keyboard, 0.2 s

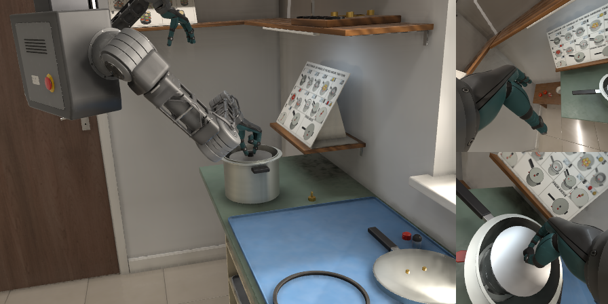R 55 517 1600, 3 100 -4, 89 -1 45, 7, tips 17 31 124, 18 62 125, 6 45 62, -10 43 56. L -194 125 1858, 0 100 0, -74 0 -67, 96, tips 15 12 123, 21 -106 124, 4 -106 125, -13 -107 122. Base. Camera 687, -2 31 95, 100 6 0

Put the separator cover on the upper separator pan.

R> f7 x7
